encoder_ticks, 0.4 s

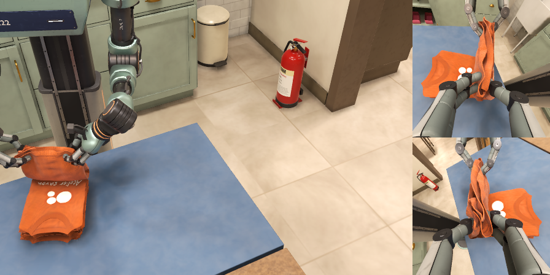R joints -14 -2 118 43 -109 17, 297 -70 201, -16 68 -72, 98 1 -21, 2, tips 0 -13 146, 12 6 147, -12 5 148. L joints -15 -4 118 42 -109 17, 298 63 202, -15 -68 -71, -98 -1 22, 3, tips 0 13 147, 12 -6 147, -12 -9 146. Torso joints 895. Base. Camera 1273 370 1162, -73 6 -68, 8 100 1
1883,2020,3385,2542,804,2238,2,0,-13,146,12,6,147,-12,5,148,1882,2001,3387,2523,805,2241,3,0,13,147,12,-6,147,-12,-9,146,895,0,0,2048

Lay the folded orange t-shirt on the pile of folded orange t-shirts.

1955,2025,3284,2550,799,2251,0,0,18,128,12,-19,133,-12,-21,132,1957,2009,3284,2531,796,2262,0,0,-20,127,12,18,133,-12,13,134,895,0,0,2048
